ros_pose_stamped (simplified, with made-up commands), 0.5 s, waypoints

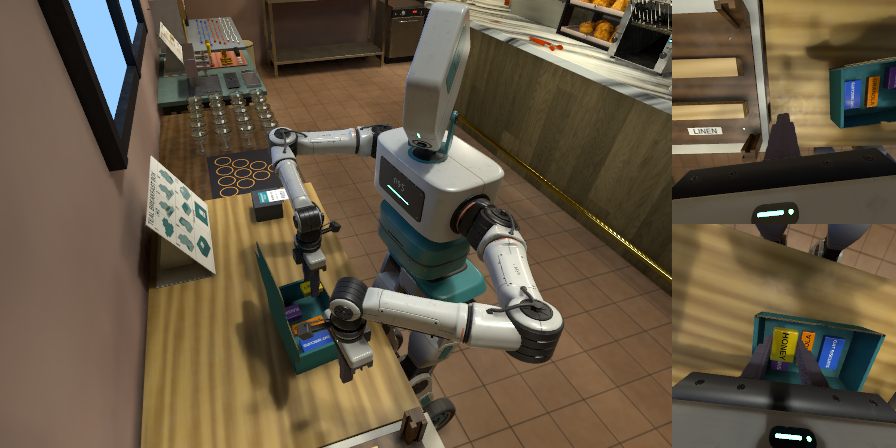R 390 -45 105, 0 0 -100, 3 100 0, 42. L 454 300 196, 0 0 -100, -3 -100 0, 0. Base. Camera 681 703 1008, -34 -69 -64, -90 44 0
right_pose: {position: {x: 0.3900, y: -0.0455, z: 0.1053}, orientation: {x: -0.014, y: -1.000, z: 0.000, w: 0.001}}
right_gripper: {position: 0.0424}
left_pose: {position: {x: 0.4539, y: 0.2997, z: 0.1956}, orientation: {x: -1.000, y: 0.015, z: 0.001, w: 0.001}}
left_gripper: {position: 0.0000}
base: {forward: 0.0000, left: 0.0000, turn_left: 0.000}

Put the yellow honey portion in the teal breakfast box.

right_pose: {position: {x: 0.3881, y: -0.0455, z: 0.0296}, orientation: {x: -0.015, y: -1.000, z: -0.001, w: 0.001}}
right_gripper: {position: 0.0408}
left_pose: {position: {x: 0.4538, y: 0.2997, z: 0.1956}, orientation: {x: -1.000, y: 0.015, z: 0.001, w: 0.001}}
left_gripper: {position: 0.0001}
